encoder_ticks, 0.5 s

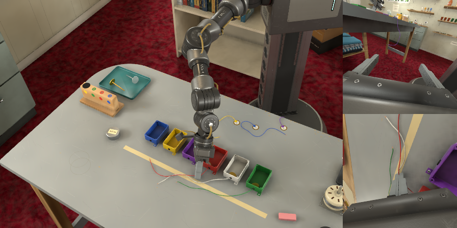R joints 89 46 -108 56 -46 -10 16, 720 -560 867, 50 -22 -84, -86 1 -52, 0. L joints 52 38 -99 68 -8 60 -143, 473 137 745, -14 -98 -13, -99 14 -3, 110. Torso joints 701. Camera 1514 -609 2062, -68 -2 -73, 7 99 -8
3057,2573,814,2687,1522,1935,2229,0,2635,2478,924,2826,1962,2734,425,110,701

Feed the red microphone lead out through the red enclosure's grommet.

3050,2570,813,2671,1539,1935,2221,0,2635,2477,924,2824,1962,2734,426,110,701
